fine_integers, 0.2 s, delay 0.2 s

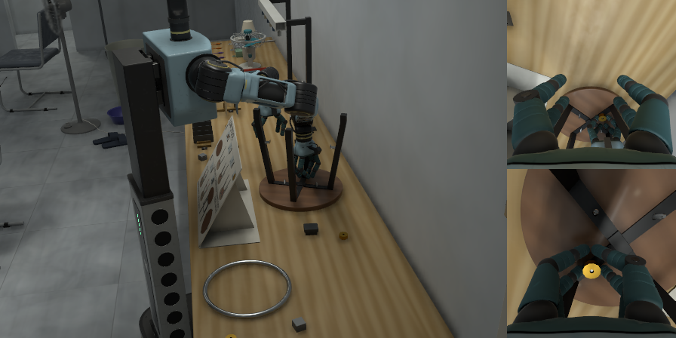R 453 -41 44, 1 -10 -100, -99 -17 0, 1, tips 19 -10 129, 19 8 128, -19 19 132, -19 -19 131. L 394 148 145, 0 0 -100, 100 9 0, 70, tips 18 43 131, 19 -43 131, -19 -43 131, -19 43 131. Base. Camera -382 -1700 1025, 32 83 -46, 92 -38 -5
45310,-4069,4359,23481,-19837,1144,127,1853,-992,12903,1857,755,12799,-1857,1918,13158,-1857,-1900,13115,39435,14816,14452,-21197,-23164,-4,6969,1823,4321,13092,1857,-4267,13124,-1857,-4287,13118,-1857,4261,13094,0,0,0

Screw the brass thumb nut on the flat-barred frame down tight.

43746,-3565,4314,11718,-28152,555,1293,1853,-1433,13077,1857,1497,13081,-1857,1083,13081,-1857,-1099,13083,39433,14807,14448,-21188,-23154,-26,7012,1825,4337,13092,1857,-4261,13109,-1857,-4320,13117,-1857,4259,13079,-11,-10,-2
